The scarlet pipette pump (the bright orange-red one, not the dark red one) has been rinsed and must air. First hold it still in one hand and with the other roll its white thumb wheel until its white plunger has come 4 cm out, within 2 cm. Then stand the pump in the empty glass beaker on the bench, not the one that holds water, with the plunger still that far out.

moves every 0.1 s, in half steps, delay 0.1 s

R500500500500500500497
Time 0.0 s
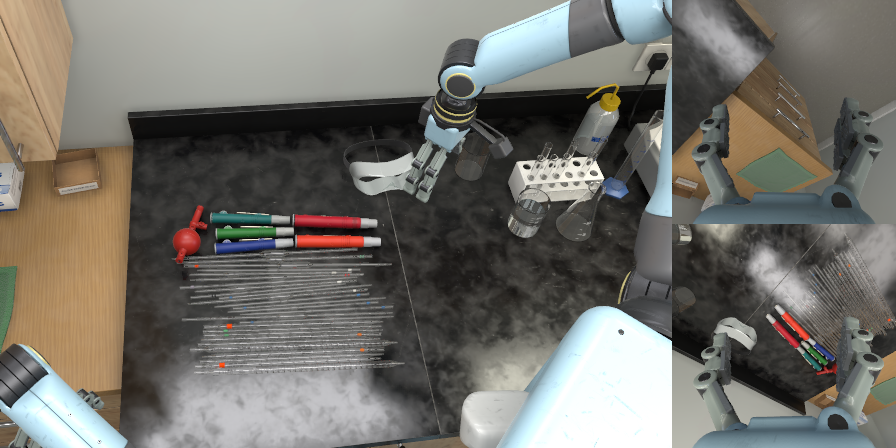C554 R555714436500600500440500420104e612607411 L413758334501600500439501421104e475707285

R508498503500496502500 L505492505502496496500
R519498506501492508491 L514478516503492490500
R529502512502486514500 L523462525506486483500
R530510516504482521493 L532452536509482477500
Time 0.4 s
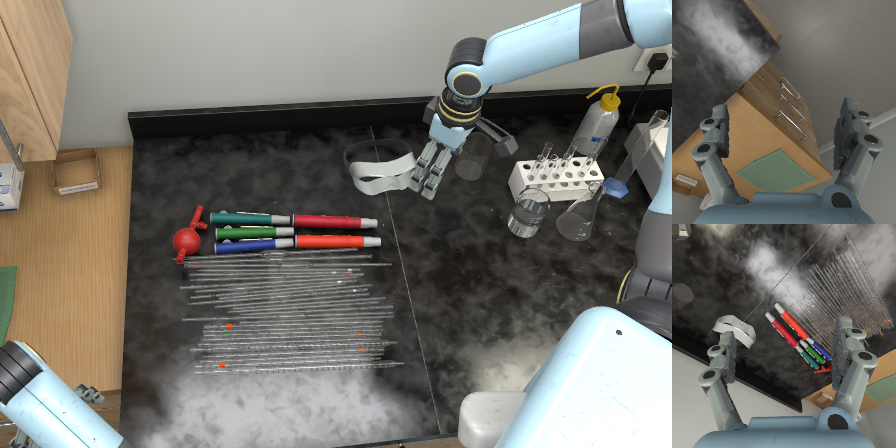C554 R557714436496600501443498418095e617610411 L414756336505600502442504418104e474706286

R518520516507480523500 L536446539509478473500
R501530512509480525491 L534444538510478471500
R483540510511480528500 L532446536510478471500
R471550509513482528487 L530446536510478471500
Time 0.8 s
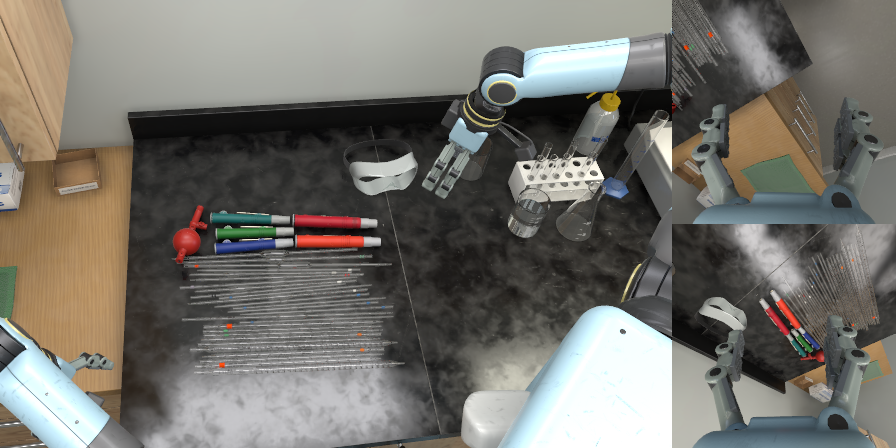C554 R560719440479598504456494411080e641633414 L421745344522597510457519412104e471698289

R474552511513484524500e538666488 L530450532507480473500
R482550512510486515500e525676481 L525456527507484477500
R485546510507488509500 L523464523505486478500
R486546514508486503491 L523462525505486478500
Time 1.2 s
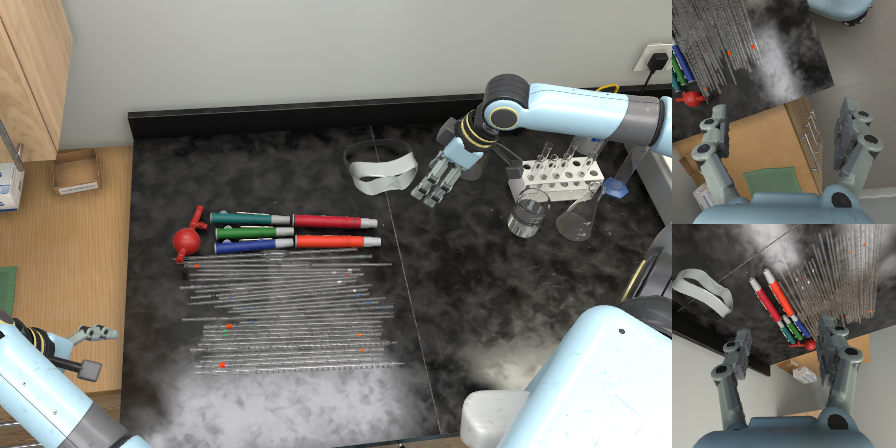C554 R555728442465594507466494406070e650666411 L426737349536592518472529408104e468692291

R483546520508484497500 L525454527505484474500
R475546527507482493490 L528450532506482470500
R462542534505482489500 L528450532506482468500
R445538538504482484492 L528452532506482468500
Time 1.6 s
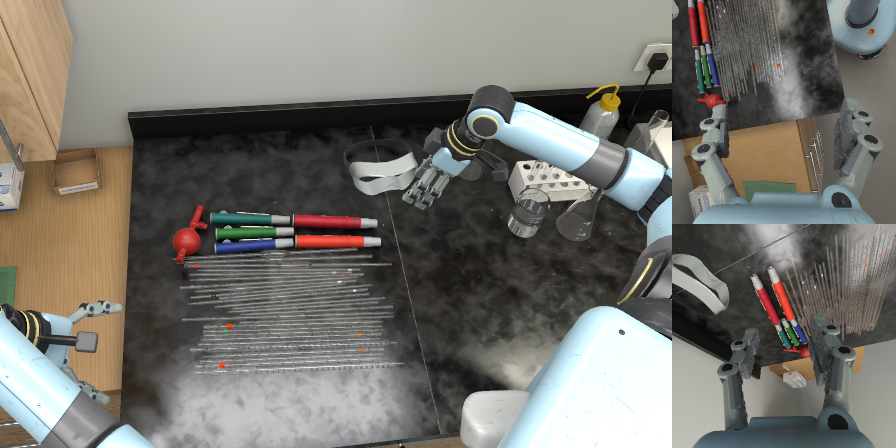C554 R551738447466594507478499402054e642694406 L432727356551582526491535407104e466686292

R429534538500484482500 L527452529506482468500
R417536532498488480493 L527452527504482466500
R412538528498488480500 L527454527504482466500
R413542520499488476494 L527456527504484466500
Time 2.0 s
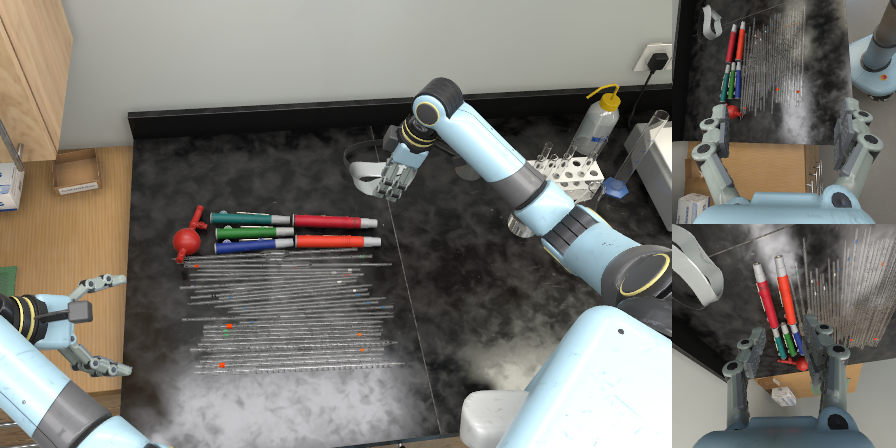C554 R536746454477597503489500401041e610714402 L438717362564568535511538408104e464681293

R416544510499486474500 L527458525504484466500
R425540501501486474497 L523462523502486470500
R442530495503486478500 L518470518501488474500
R465516494502488484500 L515478512502492482500
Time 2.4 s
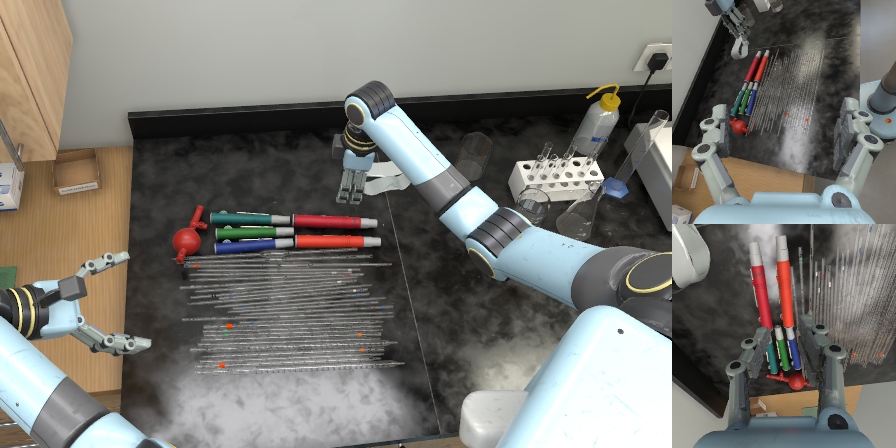C554 R519754455494600499500499400033e579713398 L442709367573553544529535411104e464679293

R488508497
hold
R504500502
hold
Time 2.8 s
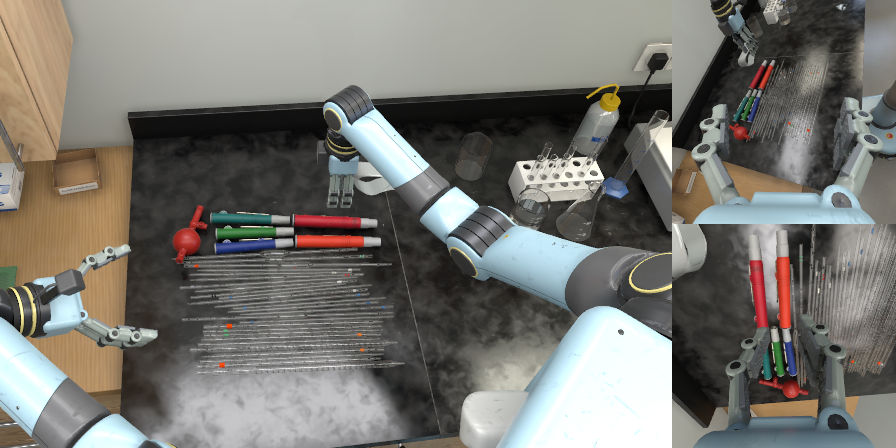C554 R516756454499600499504499400033e570711397 L444707368574549546533533412104e464679293

hold
R500502498 L500502498
R502514498e500518500 L500514498e498512500
R502530498e500534500 L502530500e498530500
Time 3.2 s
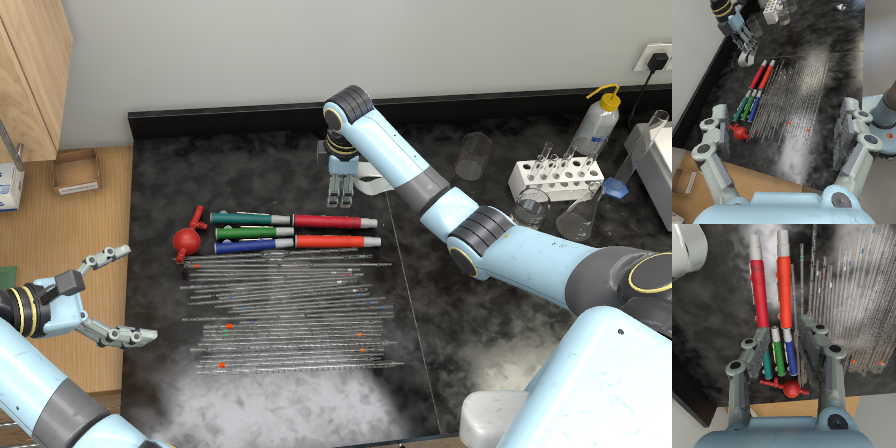C554 R516756455499600500504500400033e570711397 L444708368574548546533534412104e464679293

R502548500e500546500 L500548500e500542500
R500556502e500546498 L500554500e500542500
R500552500e500544498 L500552498e500542500
R500538498e500542500 L502540500e500542500
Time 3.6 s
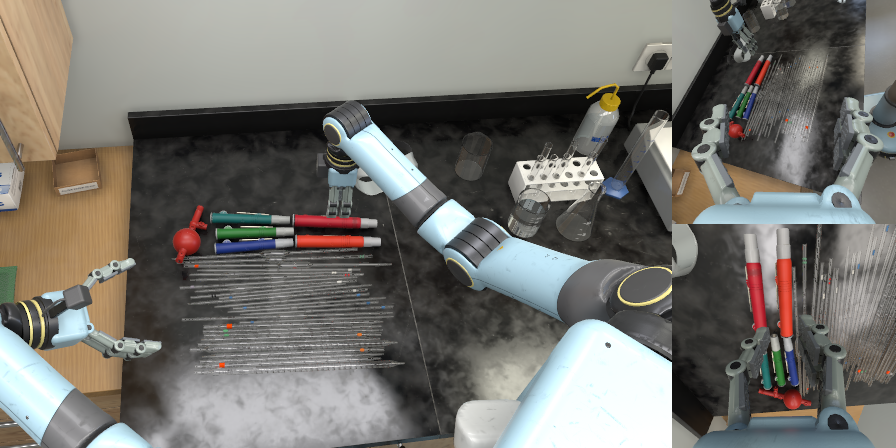C554 R516767455499600500504500400033e570719397 L444718368575548546533533412104e464686293

R502536498e500544500 L502538500e500542500
R502540500e500544500 L502540500e500544500
R500542500e500544500 L500540498e500544500
R500538500e500542500 L500538498e500544500
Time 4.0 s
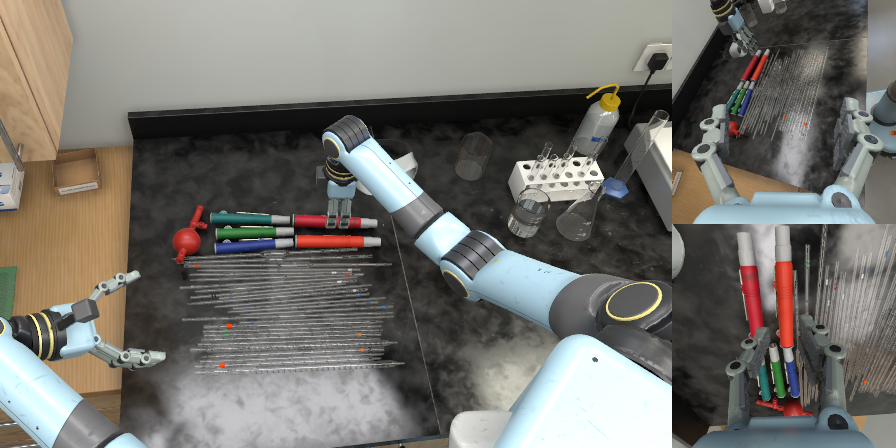C554 R516775455499600500504500400033e571727397 L444726369574548546533533412104e464695294

R500534498e500542500 L500534498e500542500
R502524498e500538502 L502524498e500540500
Re500522502 Le500524500
hold
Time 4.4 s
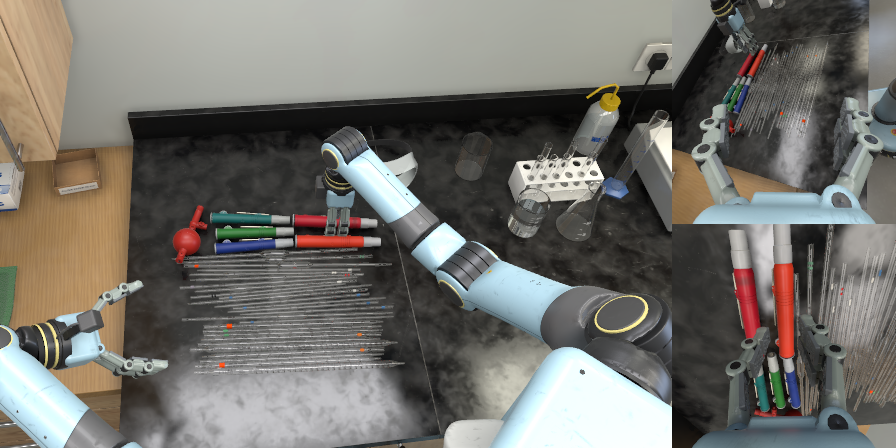C554 R516781455499600500504500400033e571736397 L444733368574549546533533412104e464704293

R500496500
hold
hold
R488512497 L500500500
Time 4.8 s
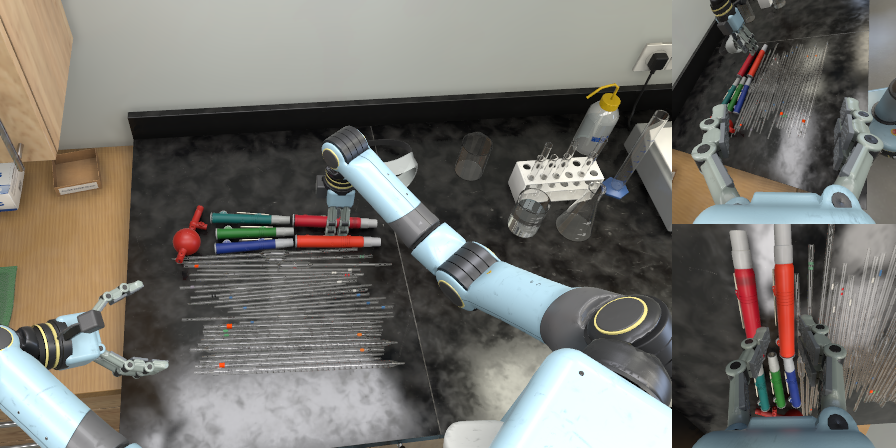C554 R516781455499600500504500400033e571736397 L444732368574549546533533412104e464705293

R474524495
R462536495
R458542495
R468544494
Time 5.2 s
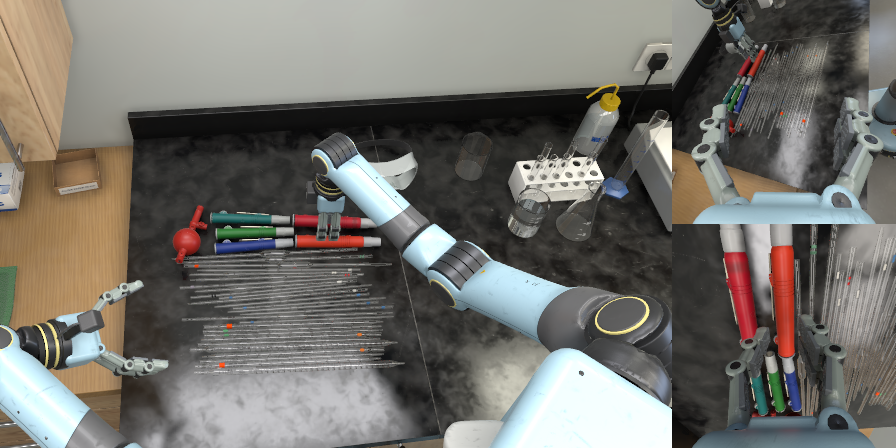C554 R510786454499600499504499400033e567734396 L444732368574549546533534412104e464705293

R484540498502498500496
R496530500
R500524502
R499514510
